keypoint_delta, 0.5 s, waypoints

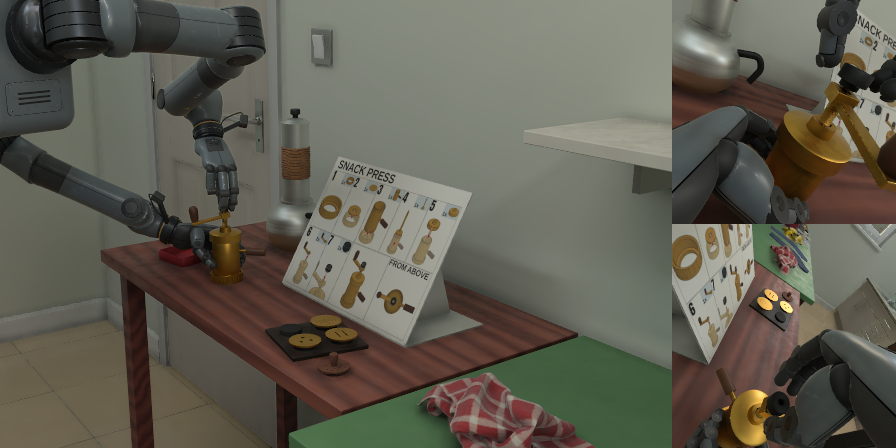R -234 444 1793, -1 100 0, 34 0 -94, 33, tips 16 22 123, 26 71 124, 6 71 125, -13 40 66. L -236 574 1796, 54 47 -69, -79 0 -62, 49, tips 17 -13 123, 26 -79 125, 6 -80 125, -14 -43 57. Base. Camera 616, 0 27 96, 100 0 0

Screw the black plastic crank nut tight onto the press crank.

R499501500496500502507500497t500499500i500499500m500500500r500500500 L501500500510500509487500490t505457487i498522495m500523494r500500500 B500500500
